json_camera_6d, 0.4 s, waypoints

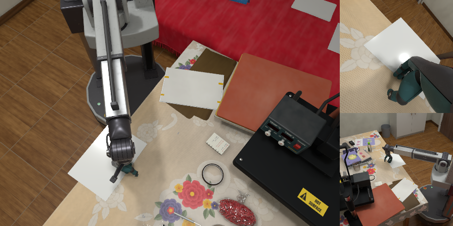R -156 235 989, 44 61 66, -76 -15 63, 38, tips 15 20 122, 21 72 123, 4 73 123, -12 75 120, -27 78 107. Camera 1014, 0 -45 -89
{"arm": {"position": [-0.156, 0.235, 0.989], "rotation": [-0.480, 0.782, -0.397, -0.760, -0.145, 0.634], "gripper": 0.038, "thumb": [0.015, 0.020, 0.122], "index": [0.021, 0.072, 0.123], "middle": [0.004, 0.073, 0.123], "ring": [-0.012, 0.075, 0.120], "little": [-0.027, 0.078, 0.107]}}

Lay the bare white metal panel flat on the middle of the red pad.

{"arm": {"position": [-0.161, 0.233, 0.991], "rotation": [-0.480, 0.783, -0.395, -0.758, -0.144, 0.636], "gripper": 0.045, "thumb": [0.015, 0.020, 0.122], "index": [0.021, 0.082, 0.123], "middle": [0.003, 0.078, 0.124], "ring": [-0.012, 0.075, 0.120], "little": [-0.028, 0.077, 0.107]}}
